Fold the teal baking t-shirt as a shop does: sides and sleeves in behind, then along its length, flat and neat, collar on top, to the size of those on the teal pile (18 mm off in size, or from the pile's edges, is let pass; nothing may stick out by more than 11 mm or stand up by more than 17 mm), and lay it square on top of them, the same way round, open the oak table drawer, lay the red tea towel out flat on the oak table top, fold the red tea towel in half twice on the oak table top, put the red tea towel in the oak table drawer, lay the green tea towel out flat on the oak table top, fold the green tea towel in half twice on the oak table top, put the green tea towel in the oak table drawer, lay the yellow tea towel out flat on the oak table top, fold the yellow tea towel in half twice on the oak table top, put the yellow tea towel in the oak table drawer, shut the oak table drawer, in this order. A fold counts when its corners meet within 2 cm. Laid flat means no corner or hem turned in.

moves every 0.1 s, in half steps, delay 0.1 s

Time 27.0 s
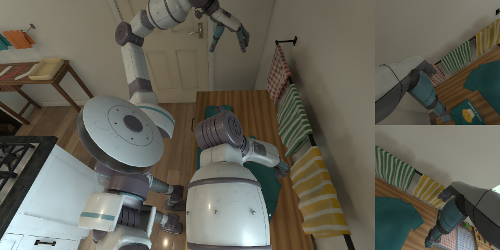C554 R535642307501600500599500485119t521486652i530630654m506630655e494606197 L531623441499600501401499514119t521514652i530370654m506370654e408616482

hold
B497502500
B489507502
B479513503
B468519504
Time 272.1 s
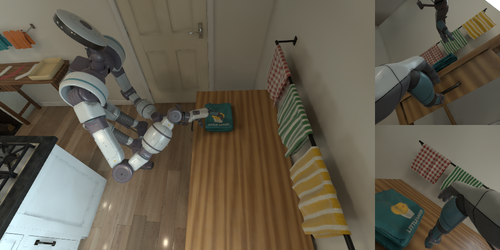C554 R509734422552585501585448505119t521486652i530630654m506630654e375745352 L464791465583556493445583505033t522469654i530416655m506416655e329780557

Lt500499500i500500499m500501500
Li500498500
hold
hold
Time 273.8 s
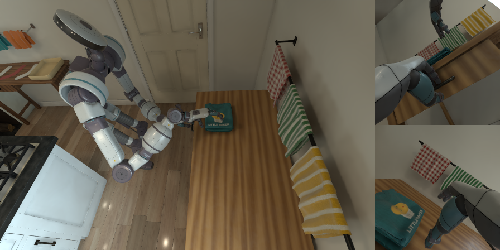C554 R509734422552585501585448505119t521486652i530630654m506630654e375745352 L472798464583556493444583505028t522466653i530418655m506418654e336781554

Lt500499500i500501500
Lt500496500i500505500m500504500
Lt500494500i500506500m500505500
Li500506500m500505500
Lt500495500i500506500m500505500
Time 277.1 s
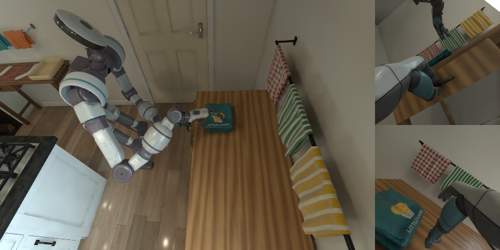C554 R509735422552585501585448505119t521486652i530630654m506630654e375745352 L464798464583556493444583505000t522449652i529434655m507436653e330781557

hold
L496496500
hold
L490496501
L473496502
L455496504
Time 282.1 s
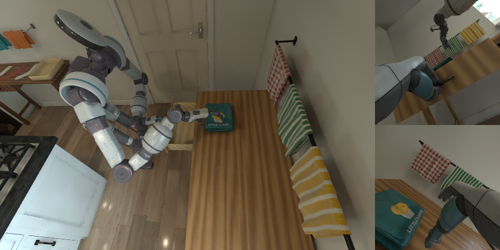C554 R509735422552585501585448505119t521486652i530630653m506630654e375745352 L416798469582556493444583504000t521448652i529435655m507437652e356770587

L482496498
L482496498
L482496498
L482496498
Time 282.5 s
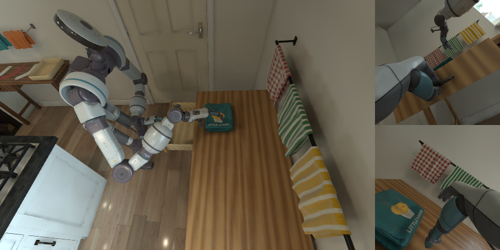C554 R509735422552585501585448505119t521486652i530630653m506630654e375745352 L414798469582556493444583504000t521448652i529435655m507437652e354770588

L482496498
L482496498
L481498497
L481498497
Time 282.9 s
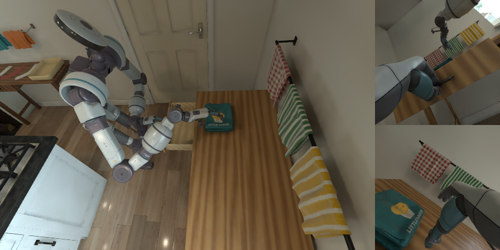C554 R509735422552585501585448505119t521486652i530630653m506630654e375745352 L411798469582556493444583504000t521448652i529435655m507437652e353770588

L481496497
L482496498501500498500e498500499
L482498498
L482498498
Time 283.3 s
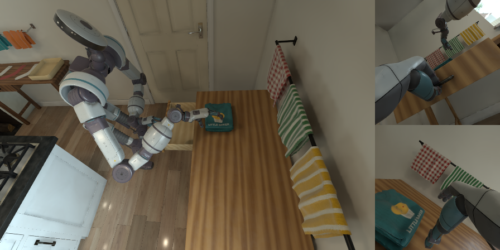C554 R509734422552585501585448505119t521486652i530630653m506630654e375745352 L408798470583556493445583504000t521448652i529435655m507437652e352770588

L482498498
L482498498
L482498498
L482498498
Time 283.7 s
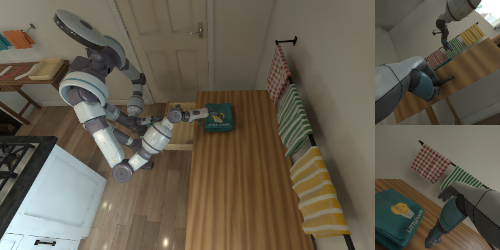C554 R509735422552585501585448505119t521486652i530630653m506630654e375745352 L406798470583556493445583504000t521448651i529435655m507437652e351770588

L482498498
L482498498
L482498498
L482498498
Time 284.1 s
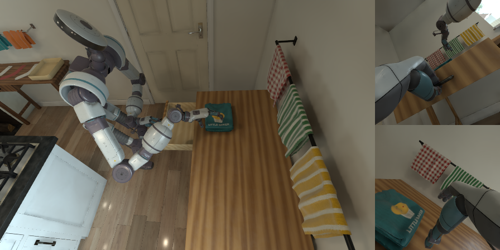C554 R509735422552585501585448505119t521486652i530630653m506630654e375745352 L404798470583556493445583504000t521448651i529435655m507437652e349770588

L482498498
L482498498
L482498498
L482498498
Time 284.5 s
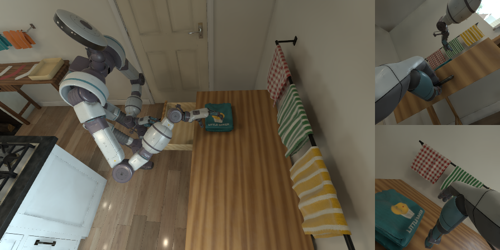C554 R509735422552585501585448505119t521486652i530630653m506630654e375745352 L401798470583556493445583504000t521448651i529435655m507437652e347770588

L482498498
L482498498
L482498498
L482498498e498500499
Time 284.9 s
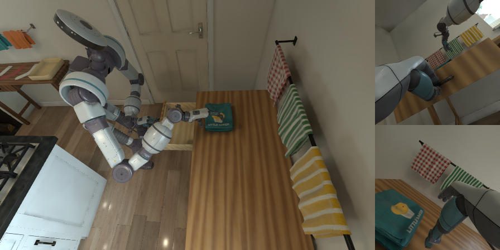C554 R509735422552585501585448505119t521486652i530630653m506630654e375745352 L398798470583556493445583504000t521448651i529435655m507437652e346770589

L482498498
L482498498
L481498497
L481498497e501502498
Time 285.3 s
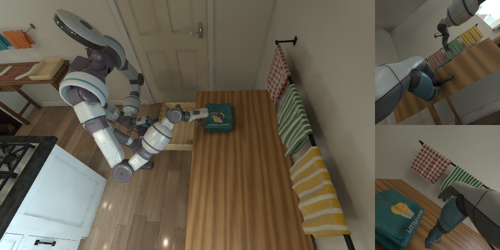C554 R509735422552585501585448505119t521486652i530630653m506630654e375745352 L396798471583556493445583504000t521448651i529435655m507437652e345770589

L482498498e506500499
L485498497e503500499
L482498498e501502498
L481498497e501502498
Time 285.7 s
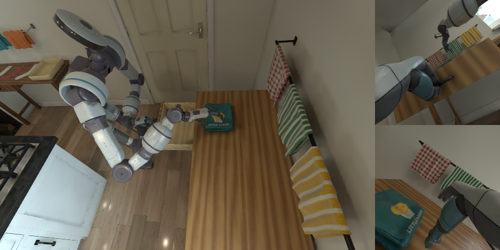C554 R509735422552585501585448505119t521486652i530630653m506630654e375745352 L393798471583556493445583504000t521448651i529435655m507437652e346770589

L500500500500500500500
L499498497
L497498498
Lt506470486m500505497
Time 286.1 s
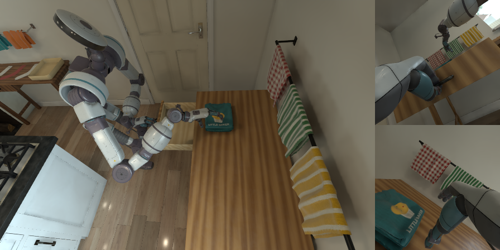C554 R509734422552585501585448505119t521486652i530630653m506630654e375745352 L394798471583556493445583504000t521448651i529435655m507438652e347770588

hold
hold
L500500500500500500500
hold
hold
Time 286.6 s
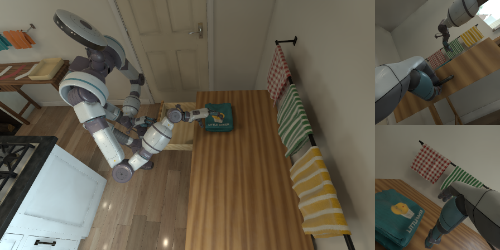C554 R509734422552585501585448505119t521486652i530630653m506630654e375745352 L394798471583556493444583504000t521448651i529435655m506438651e347770588

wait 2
Lt503484494i500513495m500503499
Lt499500500i500501500m500501500
Lt500501500i500499500m500499500
Lt500501500i499499500
Lt500501499i500499499m500498499
Lm500498500
Lt500504500i500496499m500494500
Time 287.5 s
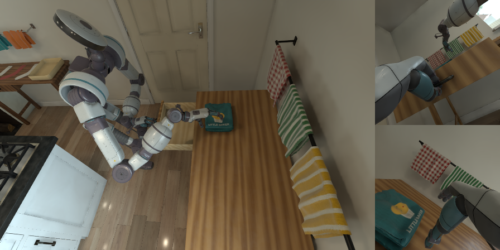C554 R509734422552585501585448505119t521486652i530630653m506630654e375745352 L394798471583556493444583504000t521450652i530433655m506436652e347770588

Lt500509501i500491500m500490502
Lt500508502i500492500
Li500496500
Lt500504501i500497500m500496501
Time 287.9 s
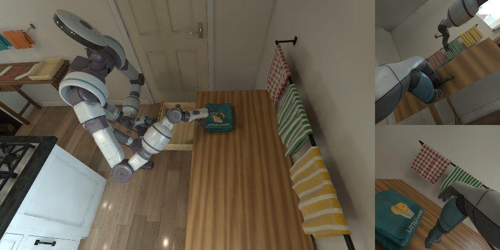C554 R509734422552585501585448505119t521486652i530630653m506630654e375745352 L394798471583556493444583504012t521458653i530425655m506426653e347770588

Lt500506500i500495500m500493501
Lt500507500i500493500m500493501
Li500495500
Lm499496500
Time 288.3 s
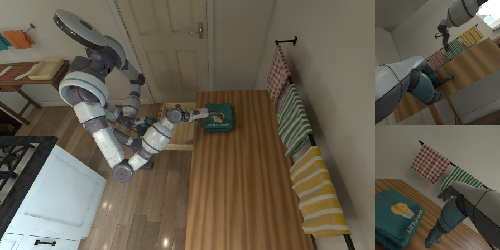C554 R509734422552585501585448505119t521486652i530630653m506630654e375745352 L393798471583556493444583504024t521465653i530419654m506420654e347770588

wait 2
Lm500497501
Li500498500
hold
Lm500497501
R500500500500498500500t500503501i500497501m500497500 L491494499i500498501m500496501
R501498498501494498500t500506502i500494502m500498500 L469484499500502500500e499500502
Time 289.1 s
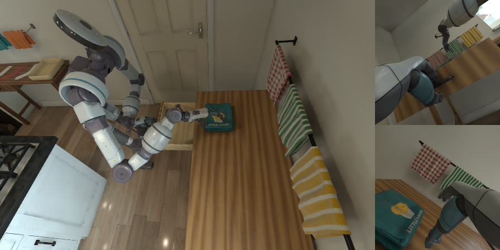C554 R509734422552585501585448506119t521486652i530630654m506630654e375745352 L393798471583555493445583504028t521466653i530417654m506418654e347770588

R500494496500490496500t500502501i500497501 L462466500t500502500e505498503
R502490494503486492500t500504501i500495500m500497500 L476446501501502498500e503496507
R503490495501484491500t500506500i500493500m500493500 L492426502t501503500i500499499e501494510
R503494495501484491500t500509500i500492499m500490500 L502410504e504494512
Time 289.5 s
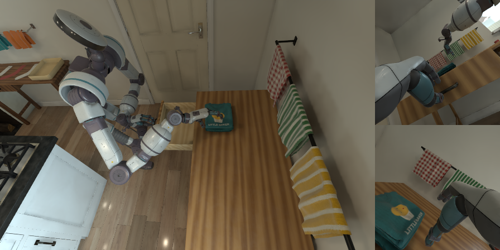C554 R509733422556583506582444512113t521490653i530622656m506627654e373742348 L387789471583555492445583505032t521468653i530416655m506415655e347770589

R506494499499484490500t501510500m500489500 L511412502501502498500t500503500i500498500m500498500e508494510
R507498497498484489500i500500499m500495500 L517428504t500502500e512494508
R508498498499484487500i500498500m500495500 L531446503t500502500i500498500e522494507
R508496495499484487500t499501498i500495500m500495500 L551460502500502500500m500499500e534492510
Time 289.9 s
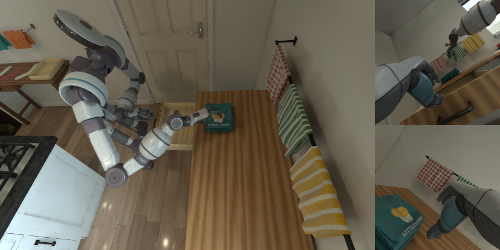C554 R511732421561579511575438523093t522502654i530616655m506616654e370738343 L390772472583555492445583506037t521471653i530414655m506413655e348768592

R509496497498484489500t499505499i500491500m500495500 L572468499500504500500t500502500i500498500m500498500e547490511
R511498498498484489500i500496500m500495500 L588472500499504502500i500498500e556486512
R511498498498486489500t500505500i500495500m500495500 L597474501501504503500t500502500i500497500m500498499e561482513
R511498498499486487500t500505500i500495500m500495500 L600474500501504503500t500502500i500498500e562480514
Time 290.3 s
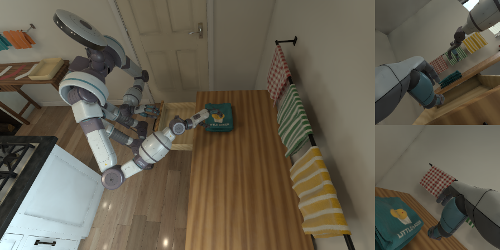C554 R513730421566573518566432533081t521507653i530609655m506609654e368732338 L409765471582557490444582508041t521472653i530411654m506411655e361765594

R511498498496484488500t500505500m500495500 L596474502499506502500m500499500e563476517
R511498498496484488500t500505500i500495500m500495500 L588472507500508500500e560470525
R511498498496486488500t500505500i500495500m500495500 L583472511501508498500e556464531
R511500498495486490500t500501500i500499500m500499500 L580470516501510498500e554456537
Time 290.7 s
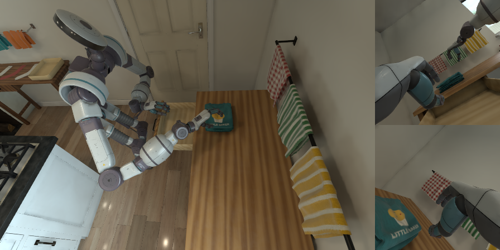C554 R516730421570568522556428541070t521512653i530603655m506604654e369727334 L427760472581557487444582510043t521474653i530410655m506410655e371761597

R512496496493486488500t500506500i500497500m500498500 L580470520500512496500e551450542
R514498497494486487500t500501500i500499500 L579470522500512496500e547446545
R513498499496486488500t500504500i500495500m500495500 L579470525502510497500e545442545
R514498497495486490500t500500501i500499500m500499500 L578468526501510498500e540438545
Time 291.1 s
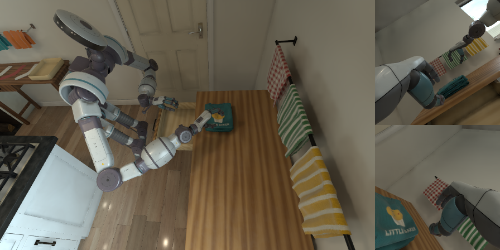C554 R519729420574562526544426550064t521516653i530600655m506601654e372719330 L444753476581555481447583516043t521474653i530410655m506410655e382751605

R514500497493486488500t500506500i500496500m500499500 L580468528501512498500e535438546
R514500497494486487500t500501500i500498500m500499500 L580470528502512497500e530438546
R514500497495486490500t500503500i500495500m500495500 L577470528503514495500e527434543
R515498495495486490500t500503500 L579468529504516493500e523430546
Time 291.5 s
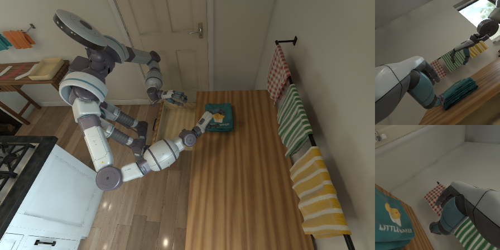C554 R522728420577556532531425558057t521519653i530596655m506598654e378707327 L464746482581553474451584523043t521474653i530410655m506410655e392735617

R514500497495486490500t500504500i500496500m500495500 L578470531505518492500e519426548
R514500497493486488500t500501500i500498500m500499500 L580468535509522489500
R516498498493486488500t500506499i500495499m500498499 L580466538510526488500
R514500500493486488500t500501500i500498500m500499500 L581466540510526488500
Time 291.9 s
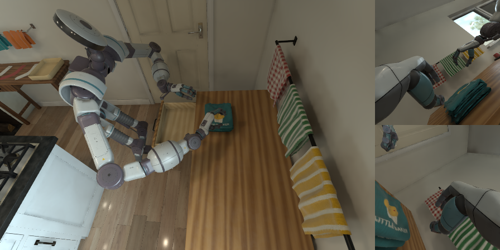C554 R525728419578551537519425564050t521522653i529592655m506594654e382701326 L479740488580550467460586533043t521474653i530410655m506410655e395723624

R516500501493486488500t500503500m500496500 L581466540512526489500e504440531
R516502498490488489500t500505500i500497500m500498500 L579468536512526489500e506450523
R516502498489490491500t500501500i501500500m500499500 L575470532510526488500e506468513
R516500498489490491500i500501500m500499500 L568478527510524488500e507482504
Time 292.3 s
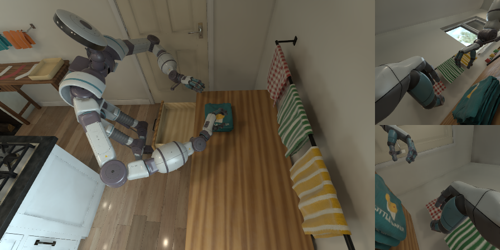C554 R528728420578547541506428569042t522527653i529589655m506591654e388697328 L496733495577546456475585546043t521474653i530410655m506410655e395710631

R516498501489490491500i500502500 L563484524510522488500e522474500
R516500501489490491500 L560488517511520486500e538460496
R516500501490490489500 L559492512514520485500e548450493
R516500501490490489500 L559492507517518485500e551444488
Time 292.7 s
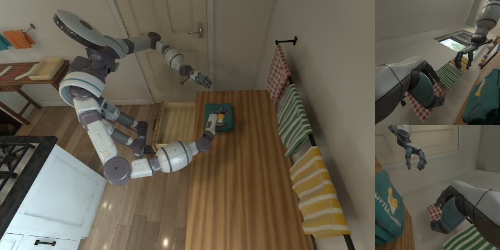C554 R531728420579544544495434575044t521526653i530590654m506590654e393695330 L509730500574542448492582556043t521474653i530410655m506410655e400704631

R518502502488490490500 L558494506517516485500e553442484
R517500504488490490500 L556494505518516483500e558436480
R517502504488490490500 L553498506518516483500e558432476
R517500504490490489500 L552494505516516482500e559430471
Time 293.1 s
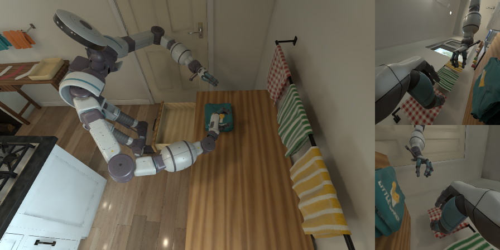C554 R535728420579541546484441579044t521526653i530590654m506590654e398693332 L522729501573540444510574566043t521474653i530410655m506410655e412692627

R517498504490490489500 L550496504518514483500e559422467
R517504504489490491500 L551498502518514483500e563418457
R519496503489490488500 L553492503518514483500e559416452
R518500505488490490500 L550496504518514483500e554426449
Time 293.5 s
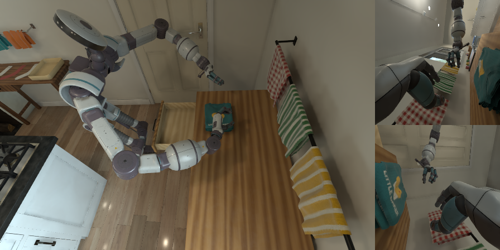C554 R539727421578538549473449582044t521526653i530590654m506590654e403691336 L533728502572536440528563572043t521474653i530410655m506410655e425676620

R517502506488490490500 L548496503519514481500e552436445
R519500507488490490500 L547498501519514481500e548448443
R521500504489490488500 L548498500518514483500e544458443
R520500506489490488500 L544496498518514483500e541468443
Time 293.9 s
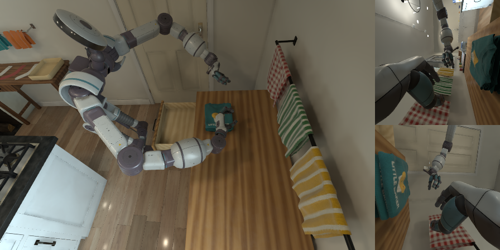C554 R543727423578536552463460584044t521526653i530590654m506590654e409690340 L543727503570534437545548575043t521474653i530410655m506410655e436663608

R518504505489490491500 L542498498519514481500
R517496506489490491500 L535498497518512483500
R515500507491492492500 L528502497516512486500
R513500506493494493500 L523500498511508490500
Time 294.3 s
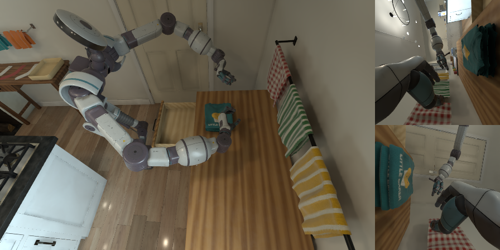C554 R547727424576534555453470583044t521526653i530590654m506590654e416688346 L552727502566534433560530574043t521474653i530410655m506410655e445657595

R509500501493496496500 L516500498507506493500
R504500500497498498500 L507500500503502495500
hold
hold
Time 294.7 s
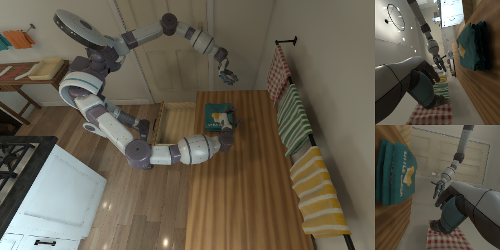C554 R548728424576533556450474583044t521526653i530590654m506590654e417688347 L554727502566533433562526574043t521474653i530410655m506410655e446657592

hold
hold
B506502500
B519507499
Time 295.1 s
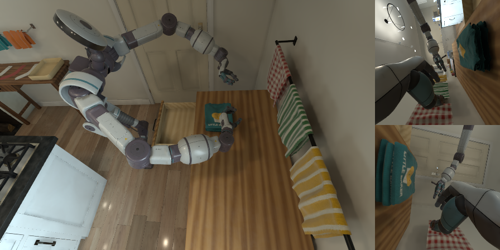C554 R548727425576533556450474583044t521526653i530590654m506590654e417688347 L554727502566533433562526574043t521474653i530410655m506410655e446657592

B533512498
B544516498
B552519498
B555521497
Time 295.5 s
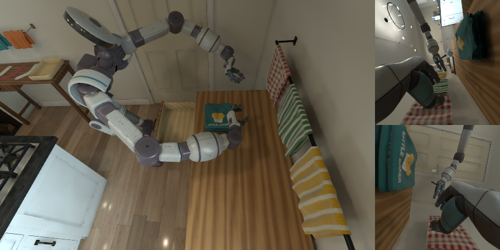C554 R563727428576533555451474583044t521526653i530590654m506590654e429688350 L570726505566533433563526574043t521474653i530410655m506410655e459657595

B554520497
B548518497
B539514498
B527510499
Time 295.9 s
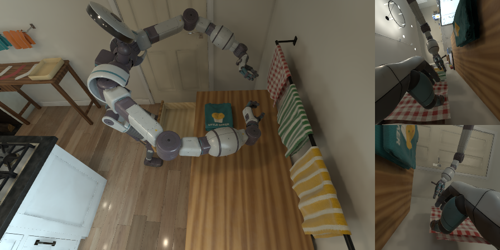C554 R587728432577534555452474583044t521526653i530590654m506590654e452688356 L594727510565533432563526573043t521474653i530410655m506410655e484657601

B513505500
hold
hold
hold
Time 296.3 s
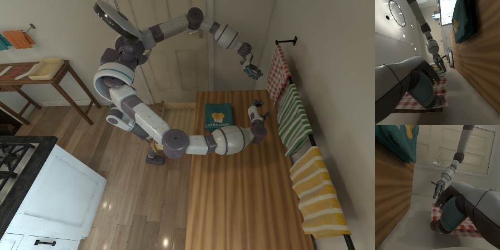C554 R592728434577533555452474583044t521526653i530590654m506590654e459688358 L599727511565533432564526573043t521474653i530410655m506410655e492657603

hold
hold
hold
hold
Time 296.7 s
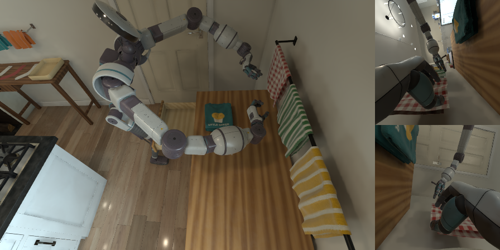C554 R591728433577533555452474584044t521526653i530590654m506590654e459688358 L598727511565533432563526573043t521474653i530410655m506410655e491657603

hold
hold
L490500501497498505500
L479500503492494509500
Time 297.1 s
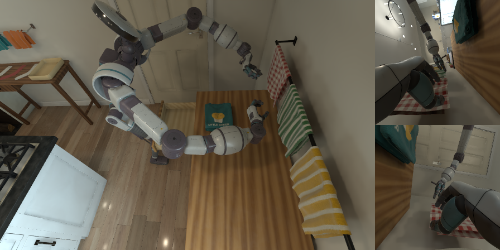C554 R591727433577533555452474584044t521526653i530590654m506590654e459688358 L598726511565533432563526573043t521474653i530410655m506410655e492657603

L466498504486490515500
L456498505482486517500
L451498506481486519500
L451498506480486520500
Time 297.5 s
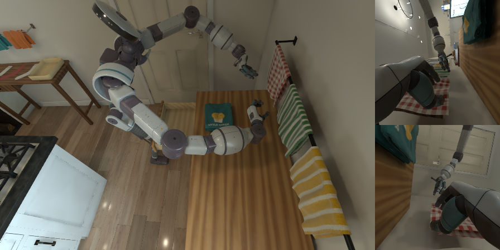C554 R591727433577533555452474583044t521526653i530590654m506590654e459688358 L590726511567534434553541575043t521474653i530410655m506410655e487658611

L453498506481486521500
L452500505481488521500
L452498505480488520500
L453500506481486519500
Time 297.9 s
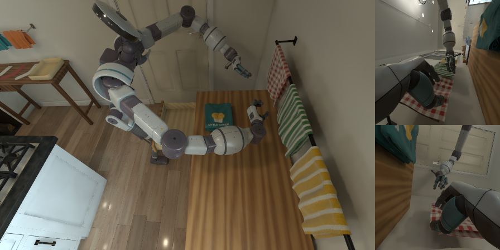C554 R591728433577533555452474583044t521526653i530590654m506590654e459688358 L578726513569536437535560572043t521474653i530410655m506410655e477662625

L457498503482488517500
L462500504484490514500
L472500503488492511500
L482500503493496507500
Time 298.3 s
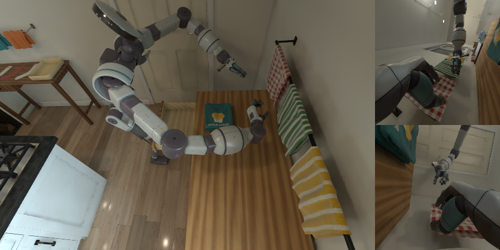C554 R591727433577533555452474583044t521526653i530590654m506590654e459688358 L571726513570537439522570568043t521474653i530410655m506410655e471665631

L491500499495498504500
hold
hold
hold
hold
